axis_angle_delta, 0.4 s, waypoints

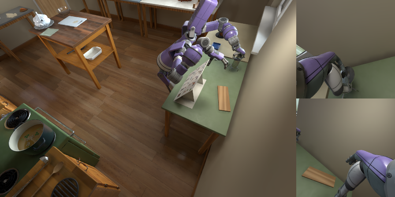R 359 -307 383, 17 0 -98, 98 0 17, 96, tips 15 -12 123, 21 106 124, 4 106 125, -13 107 122. L 559 113 163, 1 0 -100, -97 -23 0, 11, tips 18 -29 106, 18 -64 108, 6 -45 64, -10 -42 57. Base. Camera 264 -1229 1119, -30 51 -81, 91 40 -8

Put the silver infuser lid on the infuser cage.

right position: 0.0 0.0 0.0
left position: 0.5 9.1 1.2; rotation: 0.00 0.02 1.00 9.2; gripper: 0.0; thumb: -0.1 -0.2 -0.1; index: 0.1 0.5 -0.2; middle: 0.0 0.0 0.0; ring: 0.0 0.0 0.0
